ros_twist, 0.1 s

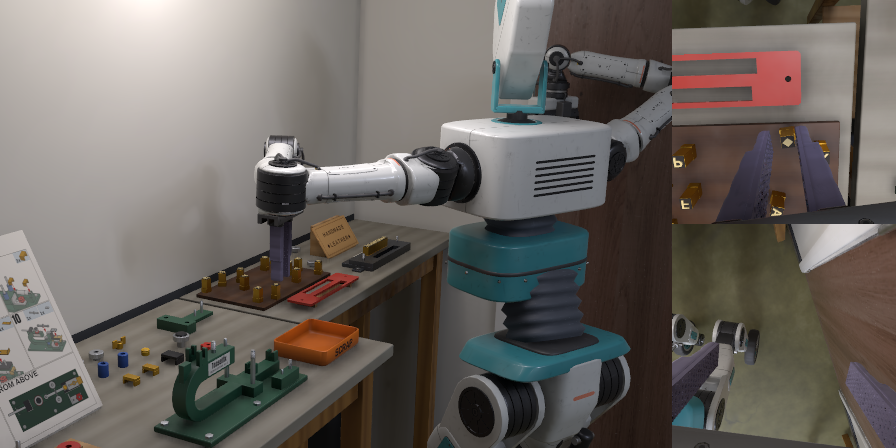R 280 -340 241, 0 0 -100, 0 -100 0, 128. L 334 392 65, 1 0 -100, -56 83 -1, 24. Base. Camera -1238 1365 632, 79 -56 -24, -57 -82 2

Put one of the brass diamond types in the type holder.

right_twist: {linear: {x: 0.000, y: 0.000, z: 0.000}, angular: {x: 0.00, y: 0.00, z: 0.00}}
right_gripper: {position: 0.128}
left_twist: {linear: {x: -0.005, y: 0.008, z: -0.015}, angular: {x: 0.00, y: 0.00, z: 0.00}}
left_gripper: {position: 0.024}
cmd_vel: {linear: {x: 0.000, y: 0.000}, angular: {z: 0.00}}
